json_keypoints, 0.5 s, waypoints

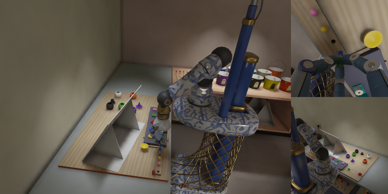R 295 391 94, 0 1 -100, 52 -86 -1, 9, tips 0 -11 147, 11 7 146, -11 7 146. Base. Camera 309 1219 787, 8 -88 -47, -99 -12 6
{"arm": {"points": [294.8, 389.4, 213.8, 287.3, 403.0, 94.0, 302.1, 378.4, 93.7], "thumb": [0.0, -11.2, 146.8], "index": [11.2, 6.5, 146.2], "middle": [-11.1, 6.7, 146.3]}, "base": [0.0, 0.0, 0.000]}

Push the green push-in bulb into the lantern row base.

{"arm": {"points": [316.4, 264.8, 220.4, 306.5, 269.4, 100.5, 324.7, 261.2, 100.3], "thumb": [0.0, 1.3, 140.2], "index": [-3.5, -2.0, 137.0], "middle": [4.4, -3.4, 136.8]}, "base": [0.1, 0.1, 0.000]}
